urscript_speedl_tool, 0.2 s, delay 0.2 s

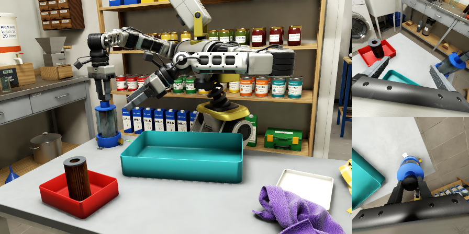R -292 224 1094, 0 100 0, -77 0 64, 37. L -155 203 881, -83 54 -10, -11 0 99, 109. Base. Camera 421, -1 28 96, 100 5 0

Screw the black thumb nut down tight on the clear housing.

speedl(in_tool([-0.002, -0.001, 0.001, 0.00, 0.00, 2.25]), a=5) # right
rq_move(255) # right
speedl(in_tool([0.000, 0.000, 0.000, 0.00, 0.00, 0.00]), a=5) # left
rq_move(3) # left
set_base([0.000, 0.000, 0.00])
